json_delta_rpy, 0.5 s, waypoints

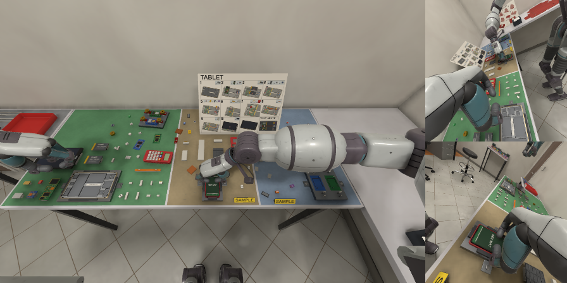R 402 2 19, -1 1 -100, 3 100 1, 8, tips 24 38 132, 26 79 134, 9 54 90. L 357 476 223, 0 0 -100, -34 94 0, 8, tips 24 -38 133, 26 -79 135, 9 -54 93. Base. Head 0 53. Camera 123 0 665, 61 0 -80, 0 -100 0

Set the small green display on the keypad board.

{"right": {"position": {"x": 10.0, "y": -30.0, "z": 30.0}, "rotation": {"roll": -0.5, "pitch": -0.6, "yaw": 7.9}, "grip": 0.15, "thumb": {"thumb_x": 0.0, "thumb_y": -5.9, "thumb_z": 1.2}, "index": {"index_x": -1.1, "index_y": 5.9, "index_z": 1.3}, "middle": {"middle_x": 0.0, "middle_y": 0.9, "middle_z": 2.9}}, "left": {"position": {"x": 0.2, "y": 0.8, "z": 1.5}, "rotation": {"roll": 0.0, "pitch": -0.1, "yaw": 0.0}, "grip": 0.08, "thumb": {"thumb_x": -0.1, "thumb_y": -0.1, "thumb_z": 0.0}, "index": {"index_x": -0.1, "index_y": -0.1, "index_z": -0.1}, "middle": {"middle_x": 0.0, "middle_y": 0.0, "middle_z": 0.1}}, "base": {"forward": 0.5, "left": 0.0, "turn_left": 0.0}}
